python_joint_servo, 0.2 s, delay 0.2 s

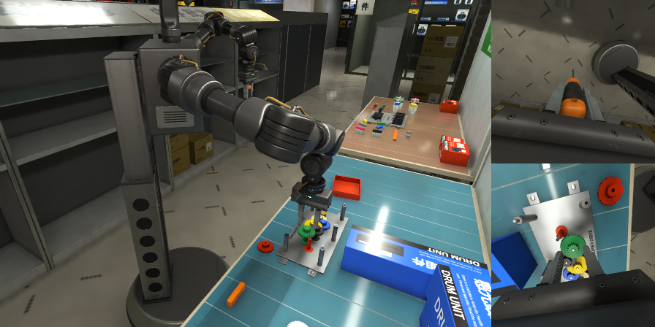R joints 81 62 -102 108 -72 -10 -93, 429 -424 85, 0 0 -100, -75 67 0, 38. L joints 129 57 -125 130 -77 15 115, 400 379 290, 0 0 -100, -69 -72 0, 33. Torso joints 802. Base. Camera 83 -1112 661, 18 87 -45, 98 -20 2
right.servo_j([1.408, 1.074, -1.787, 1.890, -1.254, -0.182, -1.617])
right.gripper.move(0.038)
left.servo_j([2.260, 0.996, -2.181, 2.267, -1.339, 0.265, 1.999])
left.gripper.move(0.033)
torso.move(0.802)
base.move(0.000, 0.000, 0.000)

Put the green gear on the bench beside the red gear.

right.servo_j([1.398, 1.075, -1.789, 1.886, -1.242, -0.191, -1.624])
left.servo_j([2.260, 0.996, -2.180, 2.267, -1.339, 0.266, 2.000])
left.gripper.move(0.001)
